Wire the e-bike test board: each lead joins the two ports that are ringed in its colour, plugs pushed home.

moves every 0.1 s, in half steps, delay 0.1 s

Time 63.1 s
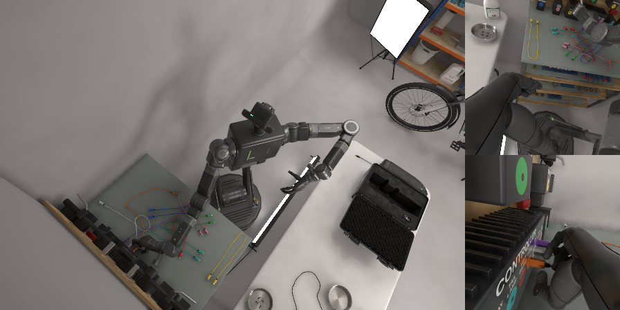C560 R418918321435574481434458563009t515531606i517568608m507543568r490541559l478541553e503882382 L628864412440566546538473589096t515512623i521394624m504394625r487393622l472396602e711810474

R529478534t501499500i500497500m500501504r500498504l501498504
R529480534t501499500l501499503
R519488521r500500502
Rl500500502
Rm499500501r500501501
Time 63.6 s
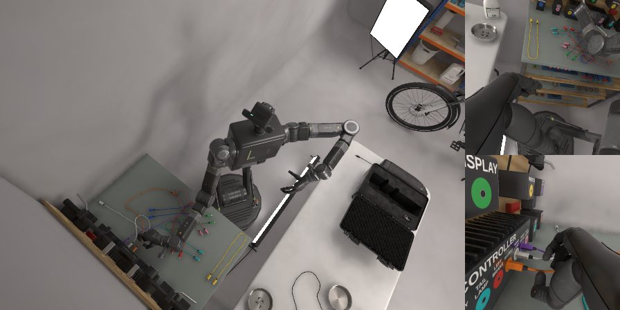C560 R424914328435574481434458563010t517530606i517565608m507544573r490539565l479539558e511891390 L628864412440566546538473589096t515512623i521394624m504394625r487393622l472396602e711810474

Rr500501501
Rm500500501r500501501
hold
R500496503
R501496504
hold
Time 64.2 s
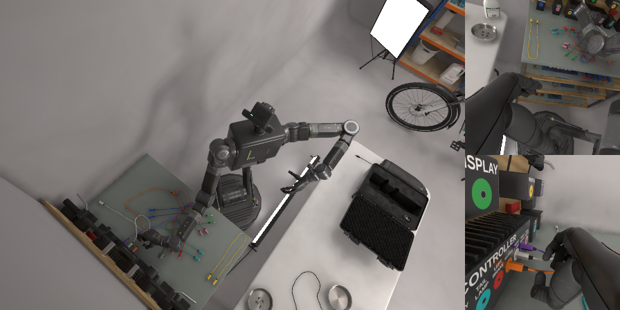C560 R424914328435574481435458563010t517529606i517565608m506544574r490540566l478539559e511891389 L628864412440566546538473589096t515512623i521394624m504394625r487393622l472396602e711810474

hold
hold
R514484512500502500500
R530470522498506497500
R550464525494516489500
R560466519491526482500
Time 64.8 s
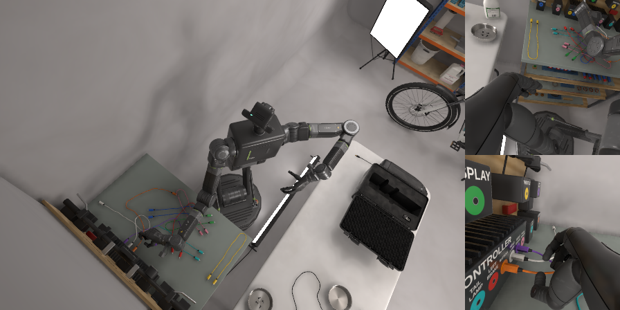C560 R427912330435574482435459564010t517529606i517565608m507544574r490540566l478539559e513892391 L628864412440566546538473589096t515512623i521394624m504394625r487393622l472396602e711810474

R564478504486534475500
R559494492482540471500
R552510482479542470500
R547522479478540472500
R536532482479536476500
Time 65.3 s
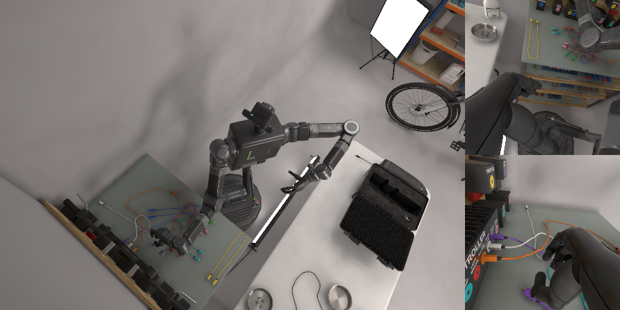C560 R442909331448585489451481585010t517529606i517565608m507544574r490540566l478539559e522884380 L628864412440566546538473589096t515512623i521394624m504394625r487393622l472396602e711810474

R527538486481528482500
R517534492489518489500
R509528495492510493500
R503516500
hold
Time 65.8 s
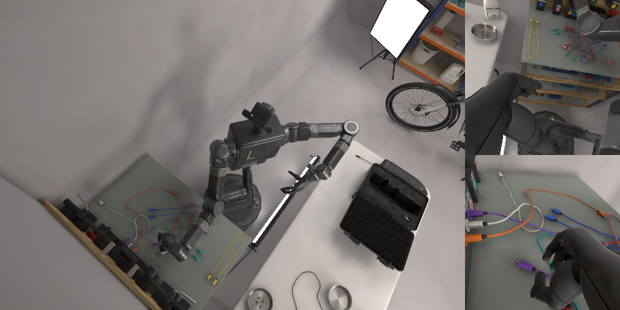C560 R449917327458590487470499595010t517529606i517565608m507544574r490540566l478539559e522878373 L628864412440566546538473589096t515512623i521394624m504394625r487393622l472396602e711810474

hold
R500498500
hold
hold
R487504503
R472514504
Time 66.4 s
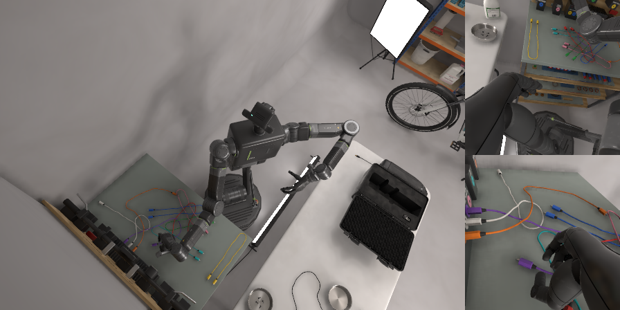C560 R449918327458590487470500595010t517529606i517565608m507544574r490540566l478539559e522878374 L628864412440566546538473589096t515512623i521394624m504394625r487393622l472396602e711810474

R464526505500502500500
R464534505500504500500
R472536504
R484532502499502498500
R494526502
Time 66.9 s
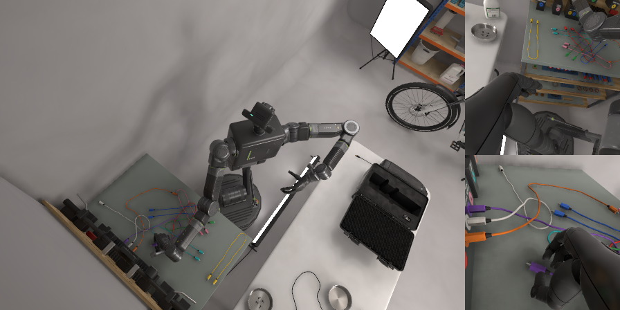C560 R442925328457590488472499596010t517529606i517565608m507544574r490540566l478539559e514876373 L628864412440566546538473589096t515512623i521394624m504394625r487393622l472396602e711810474

R498518501
hold
R501500502
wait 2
Rt500505500i501495500
hold
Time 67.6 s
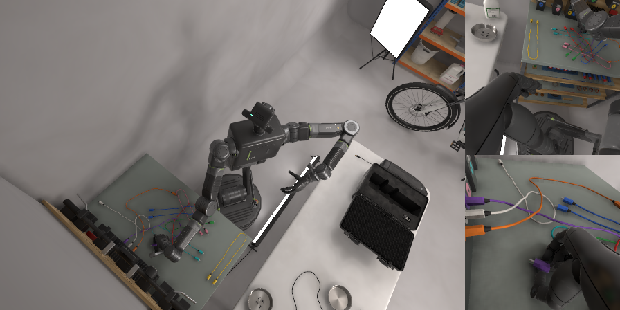C560 R441930328458590488472500596010t517529606i518565608m507544574r490540566l478539559e512875373 L628864412440566546538473589096t515512623i521394624m504394625r487393622l472396602e711810474

hold
Ri500495500
Rt500502498i500495498m500500499
Rt502514491i503484490m500500497r500500498l501500498
Rt504525482i506477481r500500497
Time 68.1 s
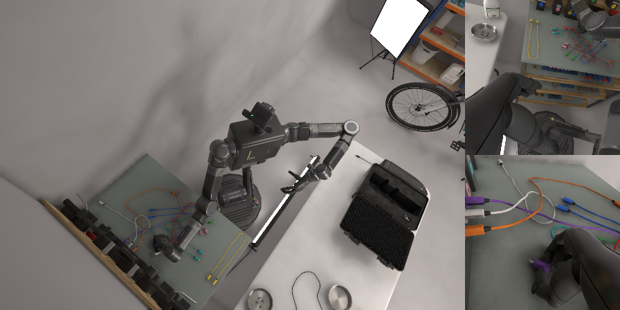C560 R441929328458590488472500596003t518533606i518559608m507544574r490540566l478539559e512876373 L628864412440566546538473589096t515512623i521394624m504394625r487393622l472396602e711810474

Rt503524485i505477484m500500497l501501497
Rt502520489i504480488m500500497r500500497
Rt501515492i503484492m500500497r500500497l501500498
Rt501513493i503487493m500500497l500500498
Rm500500497r500500497l500500498
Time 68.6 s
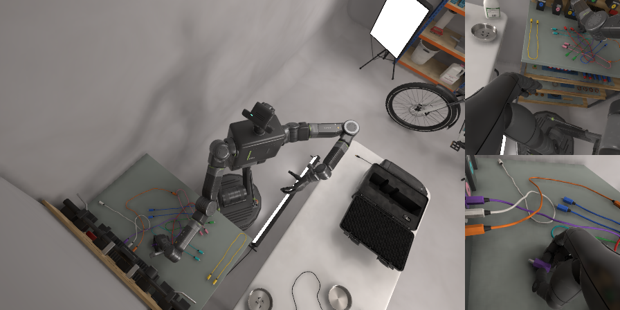C560 R441930328458590488472500596000t518535605i519557607m507544569r490540562l479540556e512876373 L628864412440566546538473589096t515512623i521394624m504394625r487393622l472396602e711810474

hold
R498496501m500500497r500501497l500501498
R500486503
R499470506m500500497r500501498l500501498
R499456521500502500500
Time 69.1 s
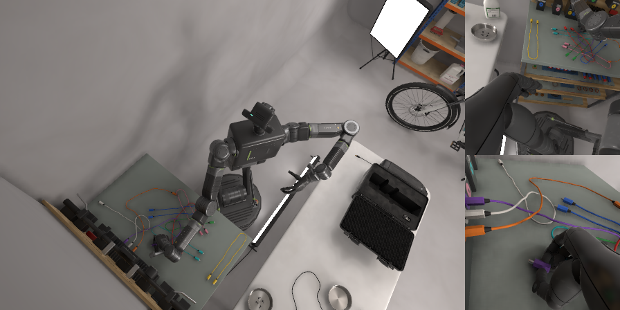C560 R441929328458590488472500596001t518535605i518557607m507544565r490541558l479541553e512876373 L628864412440566546538473589096t515512623i521394624m504394625r487393622l472396602e711810474

R495446542500506500500
R492452572500514500500m500501499r500501499l500501499
R488462593500522500500t502517490i504484489e522532526
R487476607501526502500t502520488i504481487e521530527
R488484608501526502500t503523485i505479484r499501499e524520517
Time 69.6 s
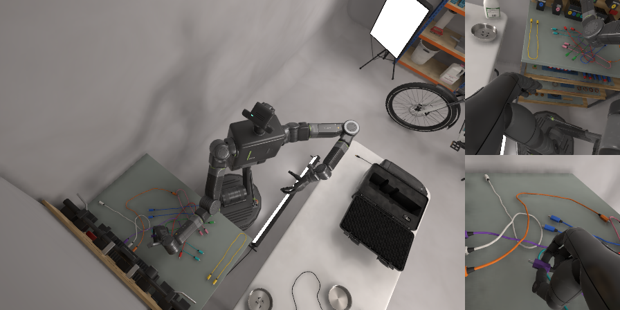C560 R439918341457590491481501598001t518535605i518557607m507545563r490542556l478542551e518882378 L628864412440566546538473588096t515512623i521394624m504394625r487393622l472396602e711810474

R488490611503528500500t504525483i506476482e518518519
R486496609502528499500t504527480i506474479e507520522
R486502612500528500500
R488506611500528500500t504524483i506477482
R486512609501528502500t503520487i505479486m500501498r500501499l500501499e498516520
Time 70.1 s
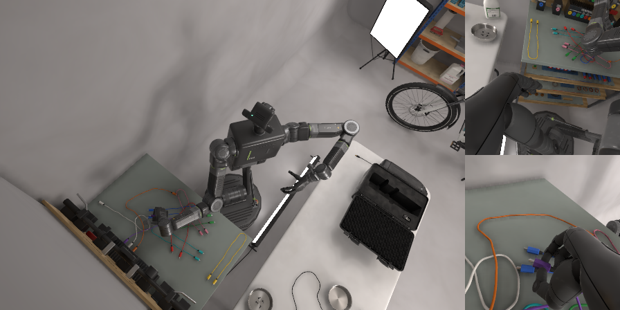C560 R436916369456590501504501600000t518536605i519557607m507545563r490543556l478542551e521888384 L628864412440566546538473589096t515512623i521394624m504394625r487393622l472396602e711810474

R486516602503528500500t502516490i504483489r500501498l500501498e499506508
R490524591503526500500t501514492i503485491l500500499e495506509
R492530577500524500500t502518489i504482488m500500501r500501500
R493536556500516500500t501514492i503485491m500500501
R495538536t501513493i503486492r500500501l501500501
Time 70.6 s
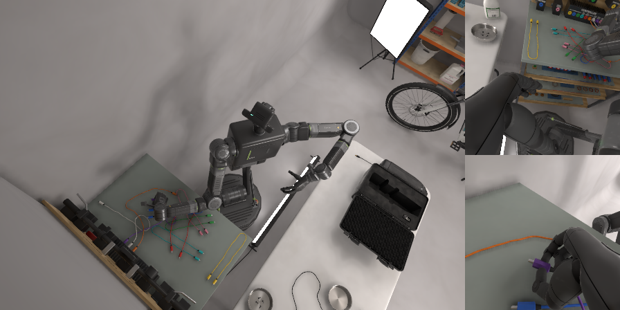C560 R433922394458590512527500596001t518535605i519557607m507546561r490543554l478543550e520891388 L628864412440566546538473589096t515512623i521394624m504394625r487393622l472396602e711810474

R498534517
R499524506
R501512502500502500500
hold
R500500500500500500500
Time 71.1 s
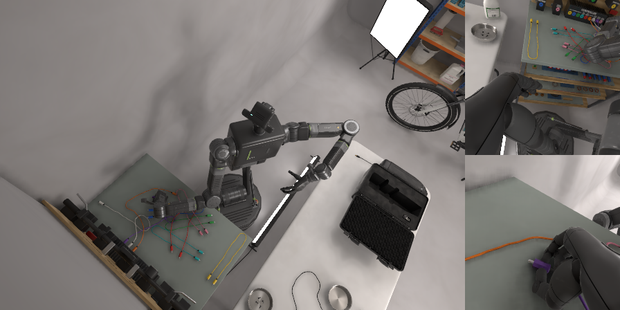C560 R432929400458590513530500595002t518535605i518557607m507546562r490543555l478543550e519893391 L628864412440566546538473589096t515512623i521394624m504394625r487393622l472396602e711810474

hold
hold
R502498499
hold
hold
R502498499
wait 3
Rt501512494i502488493m500499501
Rt500505498i501495498m500500501
